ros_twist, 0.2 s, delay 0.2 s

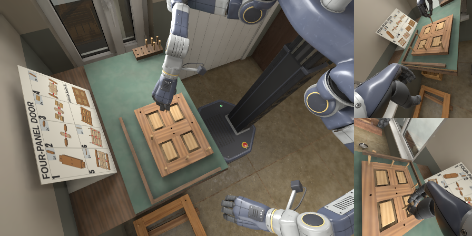R 497 -50 139, -1 0 -100, 70 71 -1, 0, tips 16 38 124, 24 56 126, 6 52 125, -10 41 61, -21 40 55. L 434 384 143, 0 0 -100, -71 70 0, 45, tips 14 -17 125, 21 -78 126, 4 -77 126, -13 -78 122, -28 -80 109. Base. Camera 657 256 825, -23 -32 -92, -90 42 8

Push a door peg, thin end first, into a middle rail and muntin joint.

right_twist: {linear: {x: 0.013, y: 0.096, z: -0.028}, angular: {x: 0.00, y: -0.02, z: -0.06}}
right_gripper: {position: 0.000}
right_thumb: {thumb_x: 0.000, thumb_y: 0.000, thumb_z: 0.000}
right_index: {index_x: 0.000, index_y: 0.000, index_z: 0.000}
right_middle: {middle_x: 0.000, middle_y: 0.000, middle_z: 0.000}
right_ring: {ring_x: 0.000, ring_y: 0.000, ring_z: 0.000}
right_little: {little_x: 0.000, little_y: 0.000, little_z: 0.000}
left_twist: {linear: {x: 0.000, y: 0.000, z: 0.000}, angular: {x: 0.00, y: 0.00, z: 0.00}}
left_gripper: {position: 0.045}
left_thumb: {thumb_x: 0.000, thumb_y: 0.000, thumb_z: 0.000}
left_index: {index_x: 0.000, index_y: 0.000, index_z: 0.000}
left_middle: {middle_x: 0.000, middle_y: 0.000, middle_z: 0.000}
left_ring: {ring_x: 0.000, ring_y: 0.000, ring_z: 0.000}
left_little: {little_x: 0.000, little_y: 0.000, little_z: 0.000}
cmd_vel: {linear: {x: 0.000, y: 0.000}, angular: {z: 0.00}}
